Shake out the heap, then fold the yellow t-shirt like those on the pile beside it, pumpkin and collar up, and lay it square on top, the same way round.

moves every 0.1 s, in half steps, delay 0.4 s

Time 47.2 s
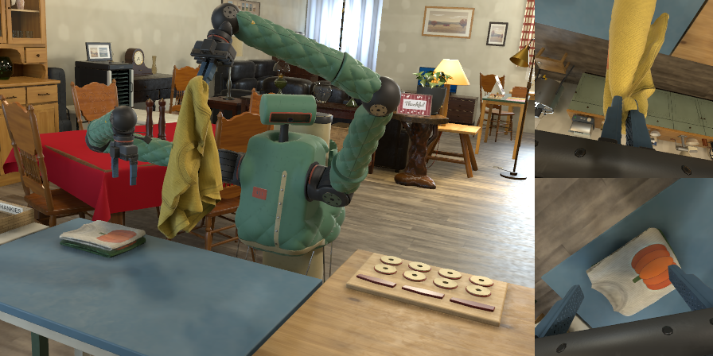C515 R382634729500600500569500428110e332619837 L458539631475582449590500456007e588541677

R506490473482482498496 L503500502499520497500
R508488469481478497500 L503500502499522497500
R507486468478476497495 L503498502501522498500
R507486468476476496500 L503498502501524498500e497518483
R508488469476476496500 L504498505501524498500
R509488468476476496500 L504498505501524498500
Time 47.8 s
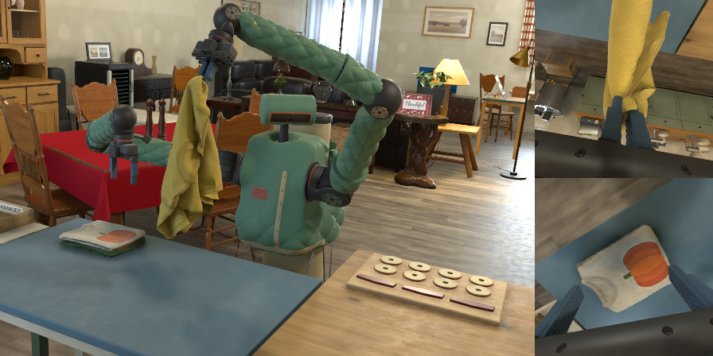C515 R383633725502600490577493436109e332620838 L458539631471583452585499447007e590544675

R509486468476476496497 L503498502501524498500
R509486468476476496500 L502498501501524498500
R508486469479476496500 L502500504502524497500
R508484469478476497500 L504500505502524497500
R509484468476476496496 L504498505501524498500e491514484
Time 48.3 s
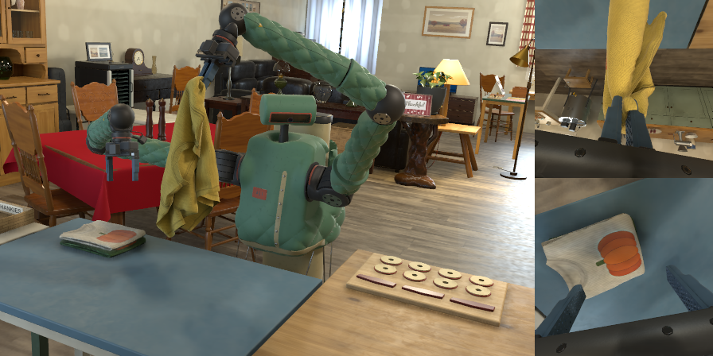C515 R384630716509595471588479457102e332622840 L458540632463584459572498430007e592548671

R509486468476476496500 L505498503499524497500
R508486469476476496500 L504498505499524497500
R510486471478476497500 L502500504501524498500
R510486471478476497497 L503500502501524498500
R510484471479476496500 L505498503501522498500
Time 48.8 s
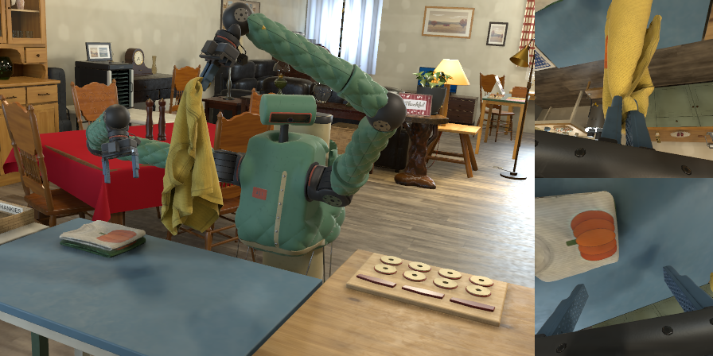C515 R386628708520588456594470482098e332624841 L458540632458585469555497417007e592551668

R510484471477476494500 L504498505501524498500
R510484471476476496500 L504498505501524498500
R510486471476476496497 L504498505502524497500e482514488
R510484471476476496500 L505498503502524497500
R509484472476476496500 L504498505501524498500
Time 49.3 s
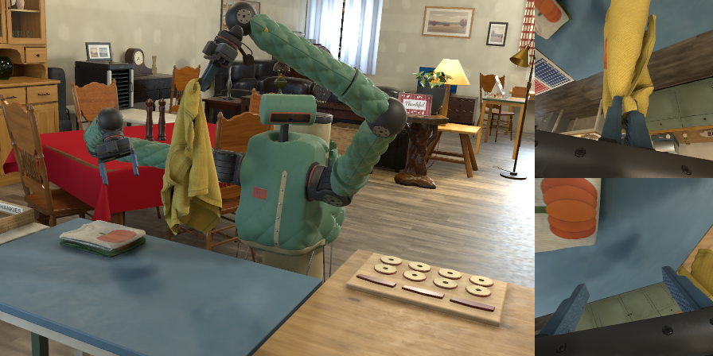C515 R388625700533577446594466509095e332627841 L458541633454586478537496407007e591556665

R511484473478476497500 L505500503501524498500
R511484473479476496497 L505498503499524497500
R512484472476476496500e498508474 L505500503499524497500
R511484473476476496500 L504500505501524498500
R511482473476476496500 L507498504502524497500e478512490
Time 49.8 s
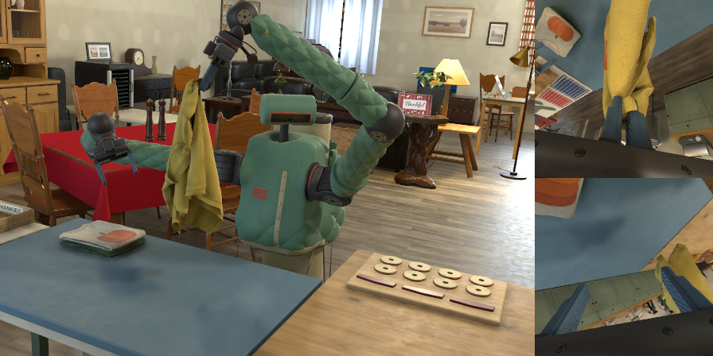C515 R389622692548564440588468536092e331630838 L458541633453588489516497401007e589559662

R512484474479476496496 L507498504502524497500
R509484475478476497500 L507498504501522498500
R509484475476476496500 L505500503501524498500
R511484473476476496500 L505498503501524498500
R512484474479476496497 L504498505502524497500
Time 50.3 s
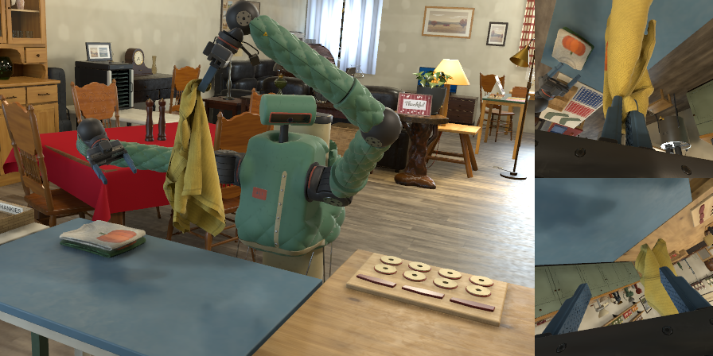C515 R391618685563550441576475560085e331632832 L458541634454589500495497400007e586561660

R511484476479476496500 L506498506499524497500
R508486477476476496500 L507498504499524497500e473508494
R510486478478478497500 L508498503501522498500
R509484479481478497500 L507498504501520498500
R507488486485484497500 L507498504501516498500
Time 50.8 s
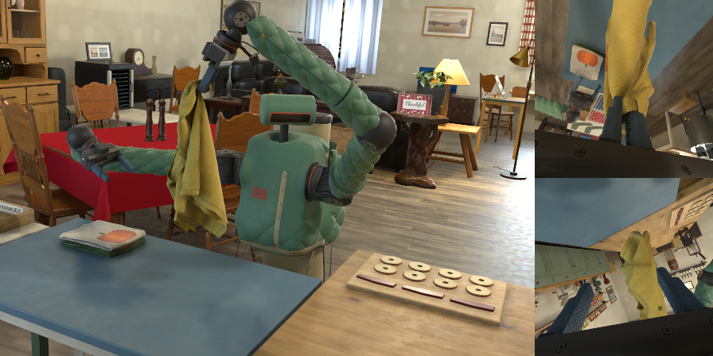C515 R393615678577537448560486579082e330638822 L459542635458590511474499403007e582564658

R507492490489490498497 L505498503501512498500
R505494496494496498497
R504494501497498501497
hold
hold
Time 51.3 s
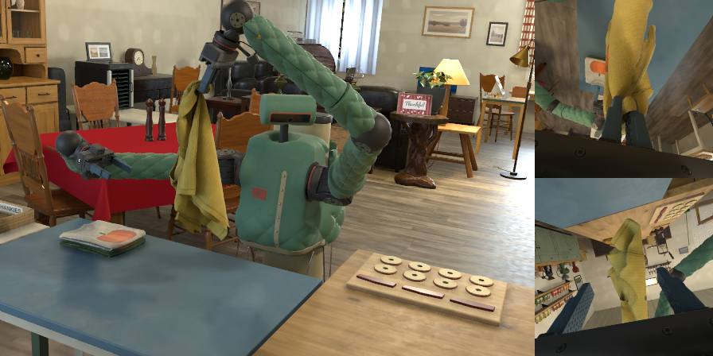C515 R394613673586527457545499589082e331643813 L460542635462591518458500409007e579565657

hold
hold
hold
hold
hold
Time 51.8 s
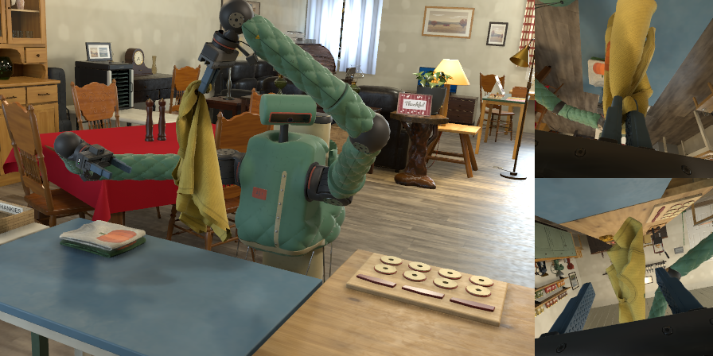C515 R394612672587526458544500590079e331643812 L460542635462591519456500410007e579565657

hold
R504496501
R506494502e501500491
Re501498491
hold
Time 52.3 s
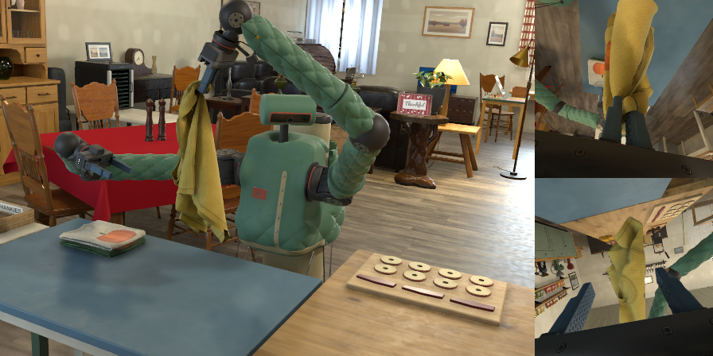C515 R394612672587526458544500590079e331643812 L460542635462591519456500410007e579565657

hold
hold
hold
hold
hold
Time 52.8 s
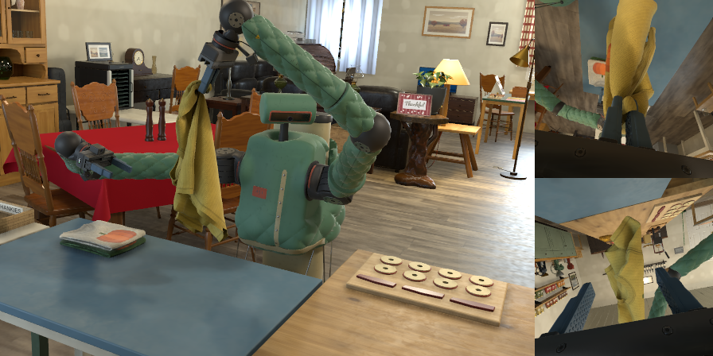C515 R395612672587526458544500590079e331642813 L460542635462591519456500410007e579565657

hold
hold
hold
hold
hold
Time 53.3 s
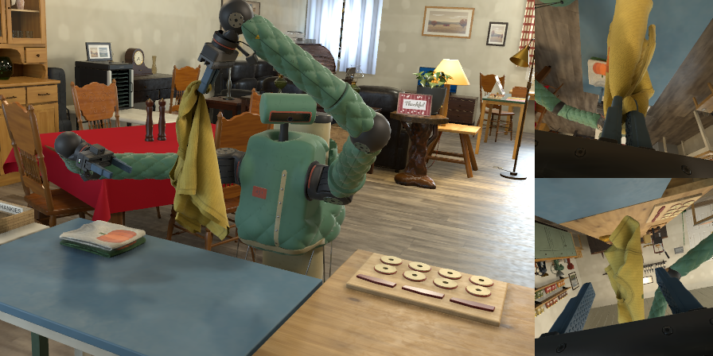C515 R395612672587526458544500590079e331642813 L460542635462591519456500410007e579564657

hold
hold
hold
hold
hold
hold
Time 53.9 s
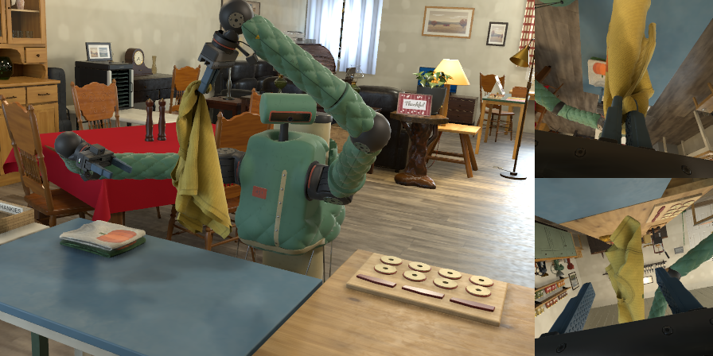C515 R395612672587526458544500590079e331642813 L460542635462591519456500410007e579564657

hold
hold
hold
hold
hold
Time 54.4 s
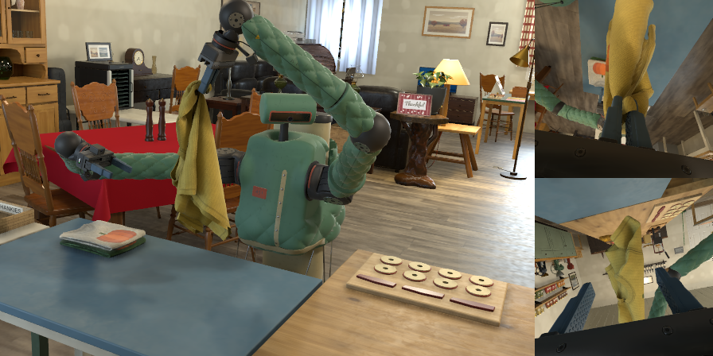C515 R395612672587526458544500590079e331642813 L460542635462591519456500410007e579564657

hold
hold
hold
hold
R504496501
